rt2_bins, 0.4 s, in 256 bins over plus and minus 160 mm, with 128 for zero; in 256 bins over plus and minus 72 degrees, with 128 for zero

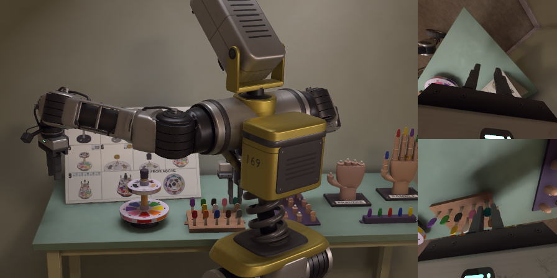R 306 -175 56, -15 9 -98, -50 -87 0, 16. L 581 300 152, 0 0 -100, 100 3 0, 32. Base. Camera -931 851 774, 76 -57 -31, -59 -81 3

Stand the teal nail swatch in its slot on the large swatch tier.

0 139 133 172 128 128 128 222 128 128 128 128 128 128 181 128 128 128
